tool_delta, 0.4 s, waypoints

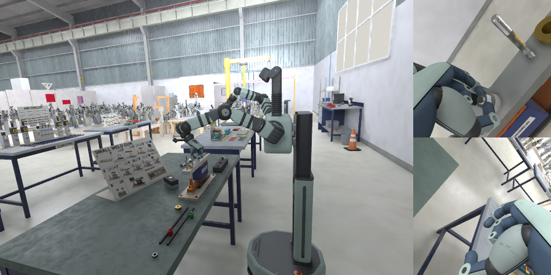R 132 203 1911, 0 100 0, -87 0 49, 26, tips 13 13 91, 13 66 91, 5 37 62, -8 34 55. L -72 352 1180, 0 100 0, -92 0 40, 5, tips 15 -27 90, 15 -51 92, 5 -37 53, -9 -36 47. Base. Camera 518, -1 19 98, 100 6 0

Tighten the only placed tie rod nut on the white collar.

R500500500500500500501t500500500i500500500m500500500r500500500 L500500499499501499502t500501500i500499500m500500500r500500500 B500500500
